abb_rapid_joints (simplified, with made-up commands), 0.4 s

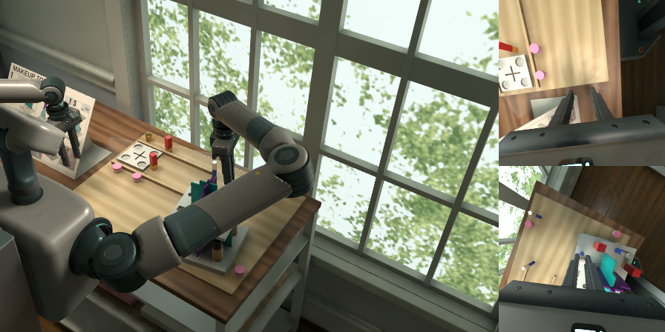R joints 112 36 -105 104 -77 88 -40, 596 -195 242, 3 -8 -100, -96 -26 0, 15. L joints 95 69 -96 120 94 -83 -39, 495 360 138, 0 -10 -99, -100 0 0, 40. Torso joints 646. Base. Camera -517 -853 1372, 68 36 -64, 50 -86 5
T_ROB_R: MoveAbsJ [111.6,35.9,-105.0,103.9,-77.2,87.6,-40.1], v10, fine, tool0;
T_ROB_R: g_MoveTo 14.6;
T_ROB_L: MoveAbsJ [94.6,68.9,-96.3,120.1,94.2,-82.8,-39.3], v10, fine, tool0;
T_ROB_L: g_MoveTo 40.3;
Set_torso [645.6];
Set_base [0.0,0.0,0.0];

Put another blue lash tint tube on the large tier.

T_ROB_R: MoveAbsJ [111.2,35.7,-105.1,103.9,-77.5,87.2,-39.8], v10, fine, tool0;
T_ROB_R: g_MoveTo 9.2;
